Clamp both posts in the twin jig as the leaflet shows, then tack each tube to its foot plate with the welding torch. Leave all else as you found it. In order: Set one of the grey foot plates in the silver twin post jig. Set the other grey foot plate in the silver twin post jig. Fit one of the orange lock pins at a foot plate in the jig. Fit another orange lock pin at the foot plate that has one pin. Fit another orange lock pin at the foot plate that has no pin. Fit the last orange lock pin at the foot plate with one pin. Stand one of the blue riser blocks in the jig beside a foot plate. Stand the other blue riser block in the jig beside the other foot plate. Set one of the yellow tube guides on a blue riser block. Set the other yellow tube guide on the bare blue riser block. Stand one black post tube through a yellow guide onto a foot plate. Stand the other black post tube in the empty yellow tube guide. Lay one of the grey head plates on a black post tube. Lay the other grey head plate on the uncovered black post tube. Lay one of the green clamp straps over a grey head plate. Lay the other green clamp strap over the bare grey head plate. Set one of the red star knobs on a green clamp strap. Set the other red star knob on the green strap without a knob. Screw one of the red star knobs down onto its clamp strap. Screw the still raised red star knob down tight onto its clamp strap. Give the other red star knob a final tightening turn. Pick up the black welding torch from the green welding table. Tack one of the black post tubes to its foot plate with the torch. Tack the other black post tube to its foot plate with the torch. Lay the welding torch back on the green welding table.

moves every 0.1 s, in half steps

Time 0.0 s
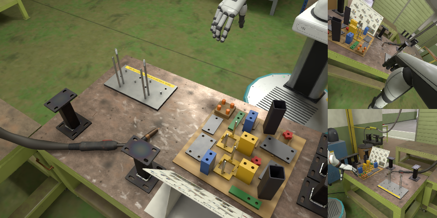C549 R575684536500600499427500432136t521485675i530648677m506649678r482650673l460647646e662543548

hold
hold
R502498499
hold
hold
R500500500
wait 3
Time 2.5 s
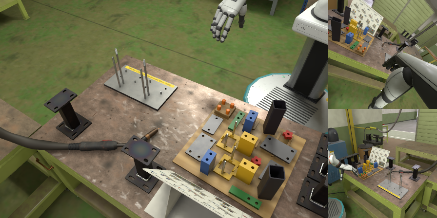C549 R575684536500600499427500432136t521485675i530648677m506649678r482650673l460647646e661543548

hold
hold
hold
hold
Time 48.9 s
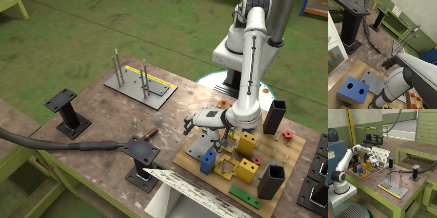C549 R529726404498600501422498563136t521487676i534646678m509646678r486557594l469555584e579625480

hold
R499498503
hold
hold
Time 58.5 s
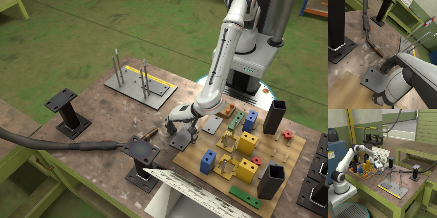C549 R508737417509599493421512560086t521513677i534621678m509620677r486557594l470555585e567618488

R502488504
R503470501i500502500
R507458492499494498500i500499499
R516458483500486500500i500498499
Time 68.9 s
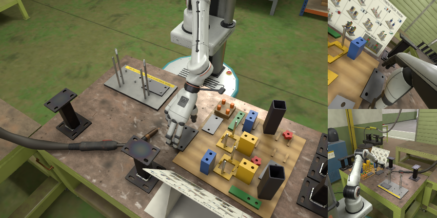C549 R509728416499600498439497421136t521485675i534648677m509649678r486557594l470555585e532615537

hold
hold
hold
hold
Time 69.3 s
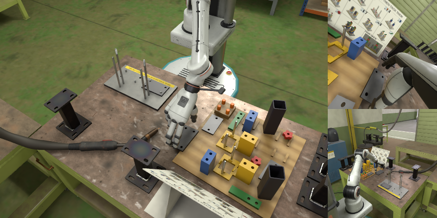C549 R509728416499600498439497421136t521485675i534648677m509649678r486557594l470555585e532615537

hold
hold
hold
hold
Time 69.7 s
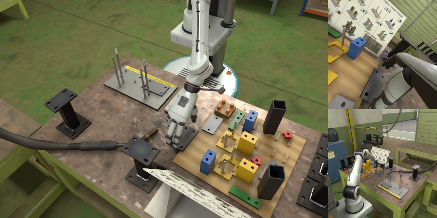C549 R509728416499600498439497421136t521485675i534648677m509649678r486557594l470555585e532615537

hold
hold
hold
hold
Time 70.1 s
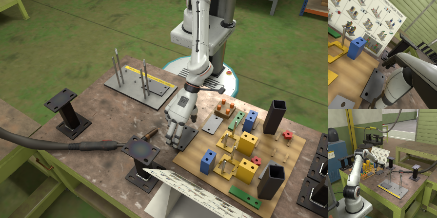C549 R509728416499600498439497421136t521485675i534648677m509649678r486557594l470555585e532615537

hold
hold
hold
hold
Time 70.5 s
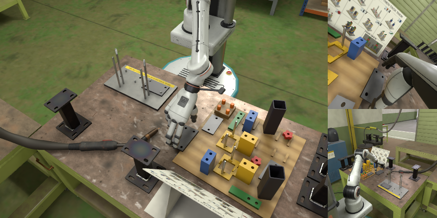C549 R509728416499600498439497421136t521485675i534648677m509649678r486557594l470555585e532615537

hold
hold
hold
hold
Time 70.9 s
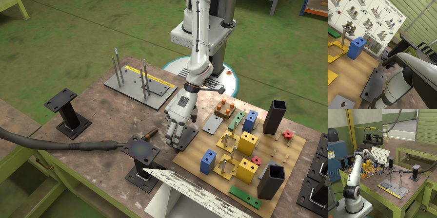C549 R509728416499600498439497421136t521485675i534648677m509649678r486557594l470555585e532615537

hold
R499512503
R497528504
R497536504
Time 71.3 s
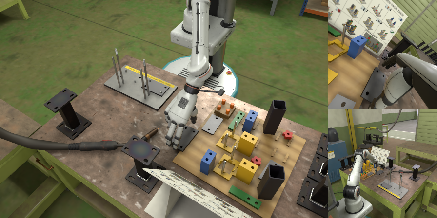C549 R509731416499600498439497421136t521485675i534648677m509649678r486557594l470555585e532617536

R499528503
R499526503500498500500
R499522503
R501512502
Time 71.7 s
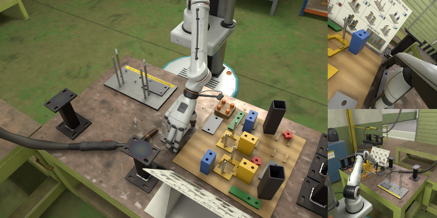C549 R509738416499600498440498420136t521485675i534648677m509649678r486557594l470555585e532619534

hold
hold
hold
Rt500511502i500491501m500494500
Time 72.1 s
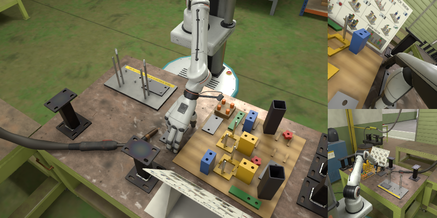C549 R509738416499600498440497420136t521485675i534648677m509649678r486557594l470555585e532620534

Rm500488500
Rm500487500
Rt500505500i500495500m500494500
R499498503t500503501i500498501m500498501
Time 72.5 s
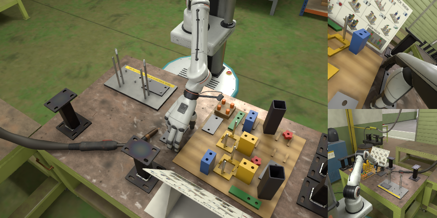C549 R509738416499600498440497420121t521496677i534638678m509639677r486557594l470555585e532620534

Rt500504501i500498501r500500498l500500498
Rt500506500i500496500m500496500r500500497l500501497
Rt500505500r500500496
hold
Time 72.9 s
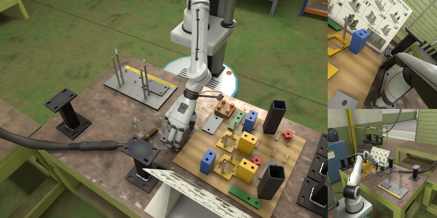C549 R509738416499600498440497420113t521501677i534633678m509638678r486557591l469556582e532619534

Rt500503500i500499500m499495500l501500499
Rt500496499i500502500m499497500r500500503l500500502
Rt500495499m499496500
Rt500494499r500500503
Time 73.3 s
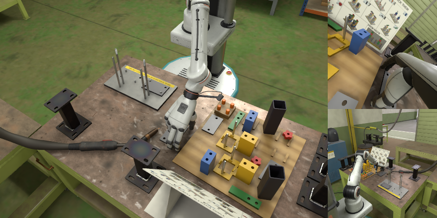C549 R509738416499600498440498420114t521500677i534634678m509637678r486557591l469556582e532620534

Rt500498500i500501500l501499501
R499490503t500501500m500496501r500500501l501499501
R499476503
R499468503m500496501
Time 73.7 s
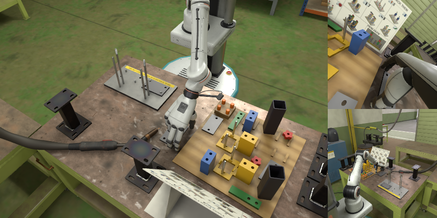C549 R509736416499600498440497420115t521498676i534635678m509634678r486557594l470555584e532619535

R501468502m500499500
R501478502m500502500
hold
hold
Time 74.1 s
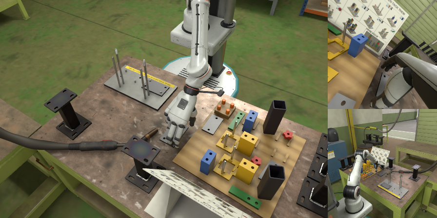C549 R509732416499600498440497420115t521498676i534635678m509634678r486557594l470555584e532617536

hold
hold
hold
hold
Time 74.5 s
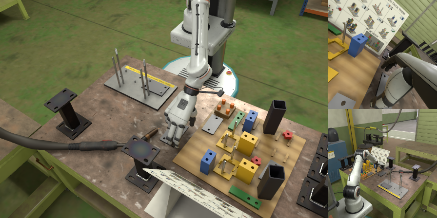C549 R509732416499600498440497420115t521498676i534635678m509635678r486557594l470555584e532617536

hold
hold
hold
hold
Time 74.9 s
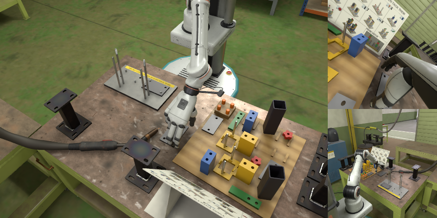C549 R509732416499600498440497420115t521498676i534635678m509635678r486557594l470555584e532617536

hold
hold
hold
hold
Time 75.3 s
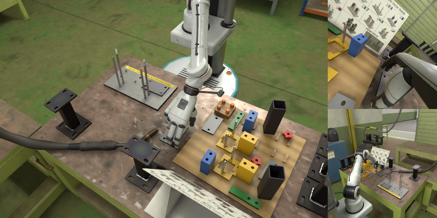C549 R509732416499600498440497420115t521498676i534635678m509635678r486557594l470555584e532617536

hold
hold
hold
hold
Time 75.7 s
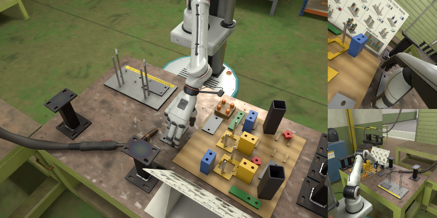C549 R509732416499600498440497420115t521498676i534635678m509635678r486557594l470555584e532617536

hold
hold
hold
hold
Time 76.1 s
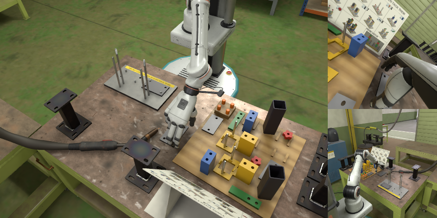C549 R509732416499600498440497420115t521498676i534635678m509635678r486557594l470555584e532617536

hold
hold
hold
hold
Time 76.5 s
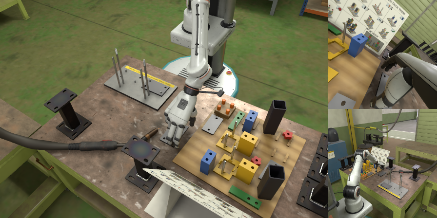C549 R509732416499600498440497420115t521498676i534635678m509635678r486557594l470555584e532617536

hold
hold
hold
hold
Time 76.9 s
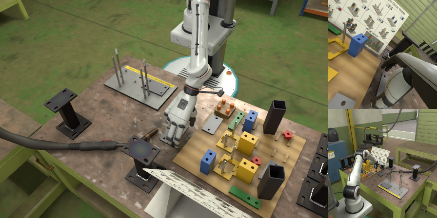C549 R509732416499600498440497420115t521498676i534635678m509635678r486557594l470555584e532617536

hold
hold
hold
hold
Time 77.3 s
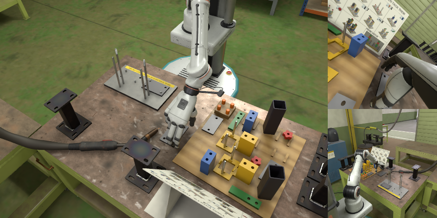C549 R509732416499600498440497420115t521498676i534635678m509635678r486557594l470555584e532617536

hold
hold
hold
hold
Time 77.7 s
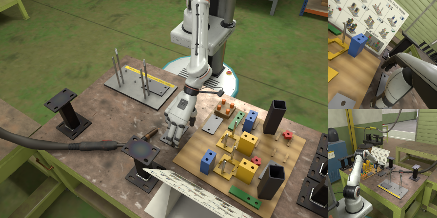C549 R509732416499600498440497420115t521498676i534635678m509635678r486557594l470555584e532617536

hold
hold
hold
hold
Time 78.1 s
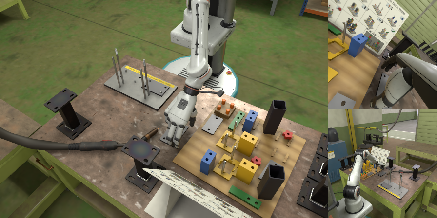C549 R509732416499600498440497420115t521498676i534635678m509635678r486557594l470555584e532617536

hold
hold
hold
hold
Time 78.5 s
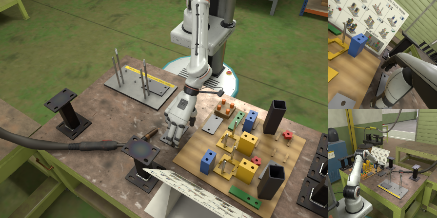C549 R509732416499600498440497420115t521498676i534635678m509635678r486557594l470555584e532617536

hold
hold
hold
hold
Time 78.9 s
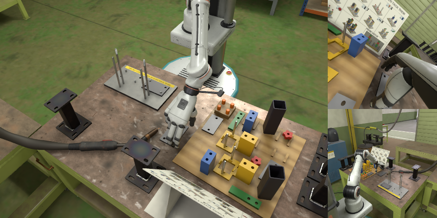C549 R509732416499600498440497420115t521498676i534635678m509635678r486557594l470555584e532617536

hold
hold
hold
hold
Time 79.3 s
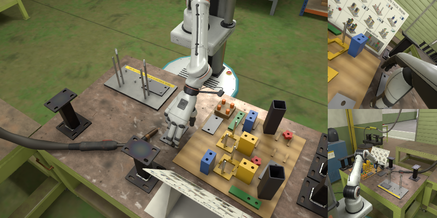C549 R509732416499600498440497420115t521498676i534635678m509635678r486557594l470555584e532617536

R489484510t500497500i500503499m500503499
R476472519499502498500t500492500i500508499m500508499
R463460529499500498500t500487499i500509500m500513500
R459460534500496500500
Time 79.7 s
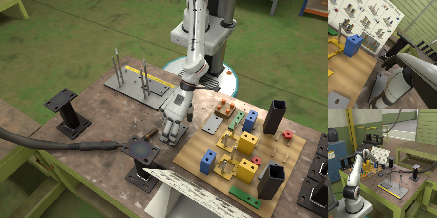C549 R506728419499600497439498420127t521492676i534641678m509641678r486557594l470555584e530613540

R466474526500494500500i499503500m500506500
R476498519502494499500i500504499
R487516511504496498500
R494520505
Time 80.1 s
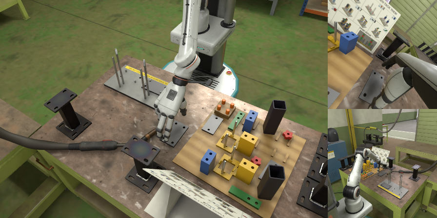C549 R499726424500600498443499418136t521484675i534649677m509649678r486557594l470555584e527610543

R499514503
hold
R501498502
hold
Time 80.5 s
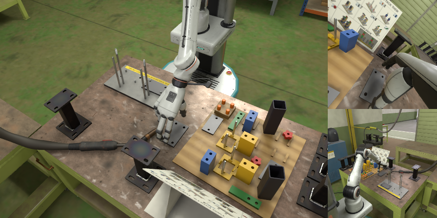C549 R499728424500600499443499418136t521484675i534649677m509649678r486557594l470555584e527611542

hold
hold
hold
R499512503
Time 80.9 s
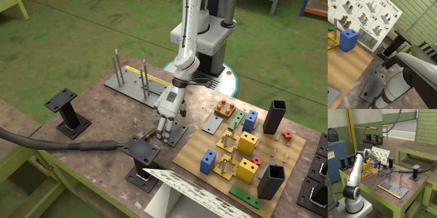C549 R499728424500600499443499418136t521484675i534649677m509649678r486557594l470555584e527611542

R499528503
R499538503
R501536502
R501528502
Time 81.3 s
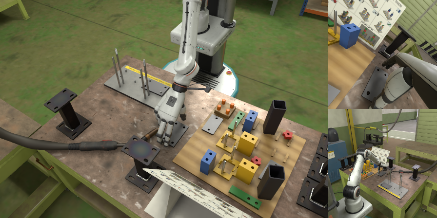C549 R499736424500600499443499418136t521484675i534649677m509649678r486557594l470555584e527614539

R499520503
R499510503
hold
hold
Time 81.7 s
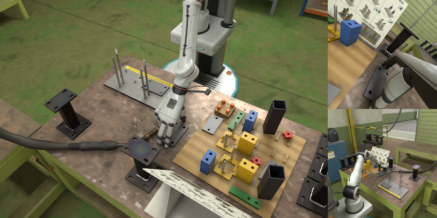C549 R499738424500600499443499418136t521484675i534649677m509649678r486557594l470555584e527616538

R499502503t500503501i500493501m500495500
Rt500509501i500492501m500490500
Rt500510501i500493500m500489500
R503502505t500506501i500495500m500493501
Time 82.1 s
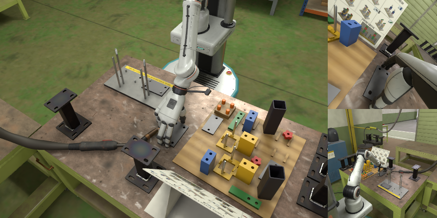C549 R499739423499600498443498418129t521491676i534641678m509642677r486557594l470555584e527616538

R511502519i500499500m500499501
R524502535502500499500t501507502i500497501m500497501r500500498l500501498
R533504549t501511502i499494502m500493501r500500496l501500496
R539504557t501511502i499492502r500500496l501501496
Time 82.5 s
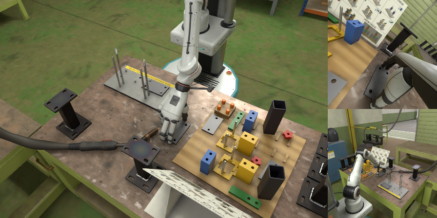C549 R503738429499600498443498418125t521495677i534642678m509643678r486557592l470556582e528612541

R541504560i499491502m500492501r500500496l501501496
R541504560i500491502r500500496l501501496
R541504560t500509501r500501496
R543504561r500501496l500501497
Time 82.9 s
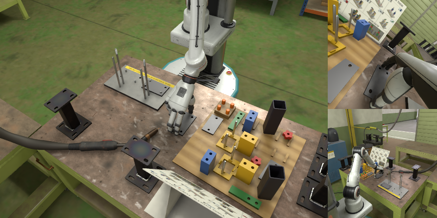C549 R511738441499600498443498418125t521496678i534642678m509642678r486557586l470557578e532605548

R541504560t499509501m500492500r500501496l500501497
R541504560
R541504560r499501496l500501497
R541504560503498501500
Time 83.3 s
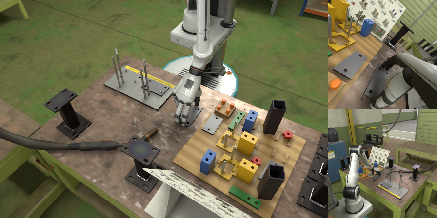C549 R519738453499600498443498418125t520496677i534641678m509642678r486558582l470558574e536600555

R539504561
R539504561r500502499l500501499
R541504560
R541504560
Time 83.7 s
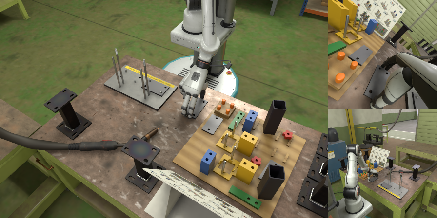C549 R527738465499600498443497418124t520496677i534641678m509642678r486560580l469560572e539596562

R541504560t501510502r499502499
R538504559
R541504560
R540504558
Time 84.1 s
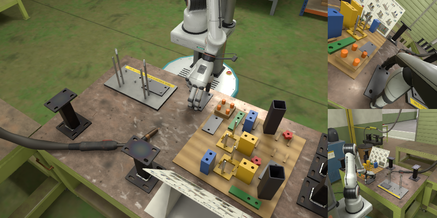C549 R535738476499600498443497418124t520496678i534641678m509642678r485561579l469560572e542593569

R537504558
R535504554
R528504544
R520502532
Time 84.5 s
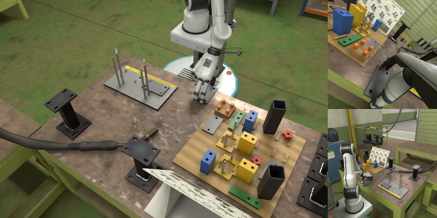C549 R543739487498600498443497418124t521496678i534641678m509642678r485561579l469560572e544590575

R516502528
R515504526
R514504524
R513502522
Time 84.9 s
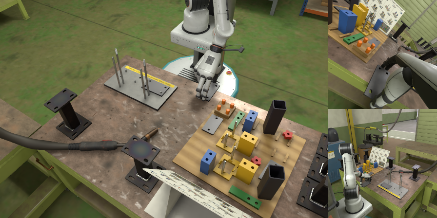C549 R546739492498600498443497418124t521496678i534641678m509642678r485561579l469560572e545589577

R508502516
hold
hold
hold
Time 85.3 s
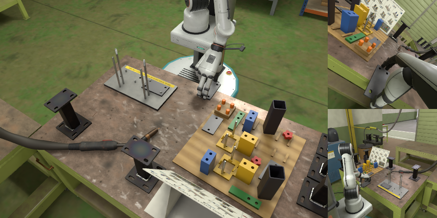C549 R547739493499600498444497418124t521496678i534641678m509641678r485561579l469560572e545589578

hold
hold
hold
hold
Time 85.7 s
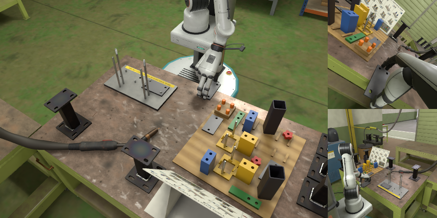C549 R547739493499600498444498417124t521496678i534641678m509641678r485561579l469560572e545589578

hold
hold
hold
hold
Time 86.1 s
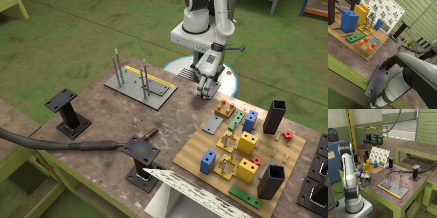C549 R547739493499600498444498417124t521496678i534641678m509641678r485561579l469560572e545589578

hold
hold
hold
hold
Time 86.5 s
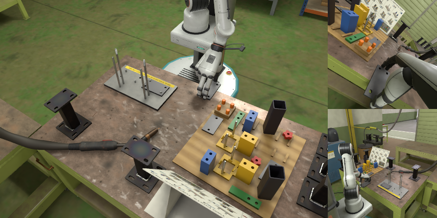C549 R547739493499600498444498417124t521496678i534641678m509641678r485561579l469560572e545589578

hold
hold
hold
hold
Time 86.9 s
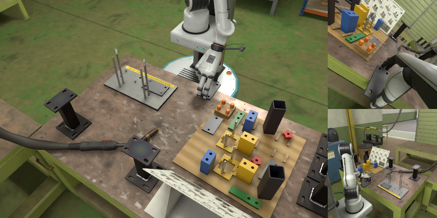C549 R547739493499600498444498417124t521496678i534641678m509641678r485561579l469560572e545589578

hold
hold
hold
hold
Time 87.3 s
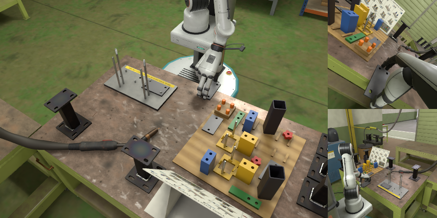C549 R547739493499600498444498417124t521496678i534641678m509641678r485561579l469560572e545589578

R502504508
R505504511
R506502513
R505502511
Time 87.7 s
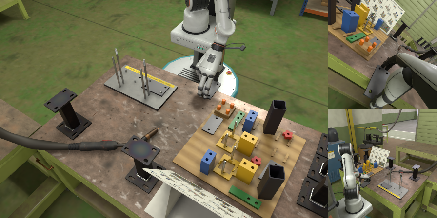C549 R548739494498600498444497418124t521496678i534641678m509641678r485561579l469560572e545589579

hold
R501504506
hold
R500502504
